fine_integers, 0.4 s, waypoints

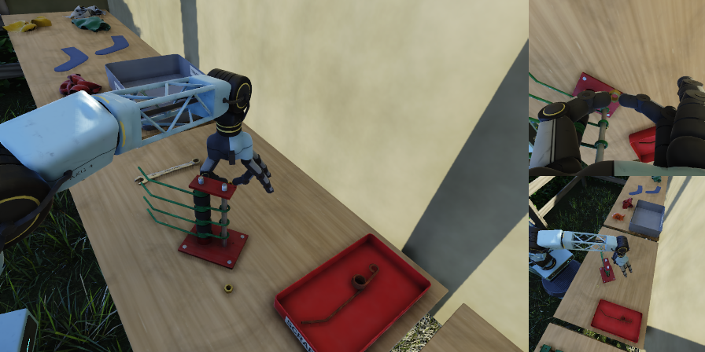R 708 333 140, 5 0 -100, 99 -16 5, 11, tips 0 -21 158, 30 106 171, 0 13 159, -30 102 173. Base. Camera 535 -294 716, 30 71 -64, 94 -33 9
70801,33254,14022,23672,20187,659,1108,0,-2133,15845,3034,10628,17084,0,1305,15946,-3034,10233,17315,0,0,0

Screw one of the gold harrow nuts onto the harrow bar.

69325,29901,24007,16490,26478,690,0,0,-585,14886,3034,10108,17376,0,-728,14686,-3034,9833,17515,-6,0,3
